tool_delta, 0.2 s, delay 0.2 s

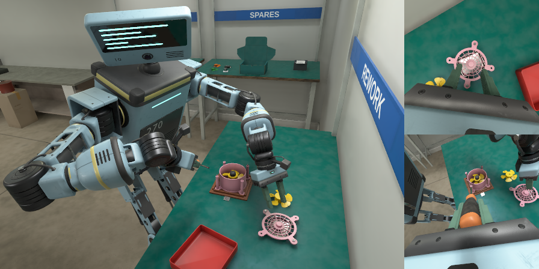R -66 494 702, 38 67 64, 86 0 -51, 30. L 210 643 663, 22 88 -42, -92 4 -40, 43. Base. Camera 751, -3 49 87, 100 6 0

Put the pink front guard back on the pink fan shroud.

R500500500500500500470 L497499533500502491500 B500500500
